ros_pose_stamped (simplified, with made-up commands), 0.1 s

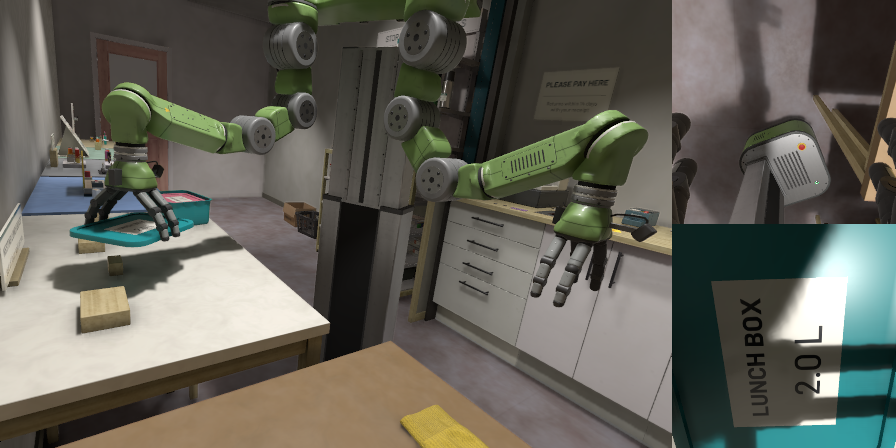R 508 -251 109, 1 0 -100, -33 95 0, 126, tips 18 -89 137, 18 88 138, -18 88 137, -18 -89 137. L 216 552 135, 0 0 -100, 92 -40 0, 126, tips 18 74 147, 18 -74 147, -18 -74 147, -18 74 147. Base. Camera 947 479 357, -85 -47 -24, -50 86 10
right_pose: {position: {x: 0.5078, y: -0.2508, z: 0.1092}, orientation: {x: -0.165, y: 0.986, z: 0.000, w: 0.007}}
right_gripper: {position: 0.1261}
right_thumb: {thumb_x: 0.0183, thumb_y: -0.0889, thumb_z: 0.1368}
right_index: {index_x: 0.0184, index_y: 0.0880, index_z: 0.1376}
right_middle: {middle_x: -0.0184, middle_y: 0.0882, middle_z: 0.1372}
right_ring: {ring_x: -0.0184, ring_y: -0.0891, ring_z: 0.1365}
left_pose: {position: {x: 0.2161, y: 0.5517, z: 0.1352}, orientation: {x: 0.837, y: 0.547, z: -0.003, w: 0.001}}
left_gripper: {position: 0.1261}
left_thumb: {thumb_x: 0.0184, thumb_y: 0.0740, thumb_z: 0.1466}
left_index: {index_x: 0.0184, index_y: -0.0741, index_z: 0.1465}
left_middle: {middle_x: -0.0184, middle_y: -0.0741, middle_z: 0.1465}
left_ring: {ring_x: -0.0184, ring_y: 0.0741, ring_z: 0.1465}
base: {forward: 0.0000, left: 0.0000, turn_left: 0.000}

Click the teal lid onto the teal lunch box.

right_pose: {position: {x: 0.4603, y: -0.2961, z: 0.1088}, orientation: {x: -0.026, y: 1.000, z: 0.000, w: 0.002}}
right_thumb: {thumb_x: 0.0183, thumb_y: -0.0643, thumb_z: 0.1462}
right_index: {index_x: 0.0184, index_y: 0.0485, index_z: 0.1495}
right_middle: {middle_x: -0.0184, middle_y: 0.0542, middle_z: 0.1482}
right_ring: {ring_x: -0.0184, ring_y: -0.0542, ring_z: 0.1485}
